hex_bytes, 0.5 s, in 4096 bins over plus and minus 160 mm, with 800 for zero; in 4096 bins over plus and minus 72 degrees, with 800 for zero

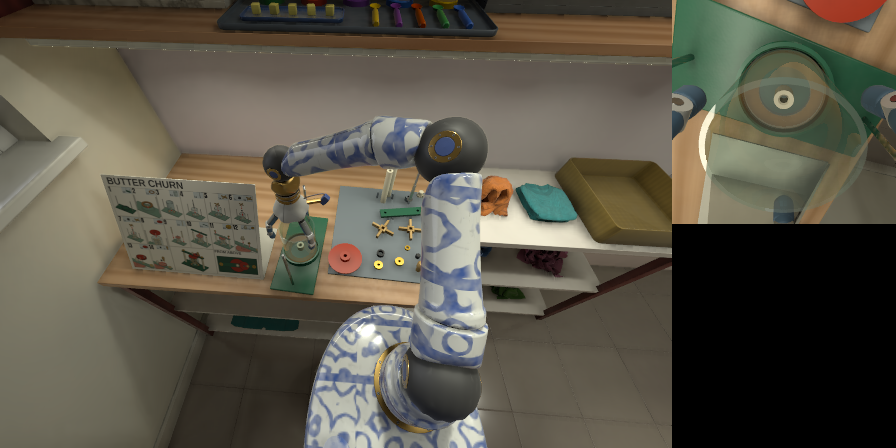R -116 609 413, 0 100 0, -30 0 -95, 120, tips 0 -69 147, 59 34 147, -59 34 147. Base. Camera 737, 0 81 58, 100 0 0

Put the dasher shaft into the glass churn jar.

9866B35447F18049545B58008AE8017417968018C379A803800800800
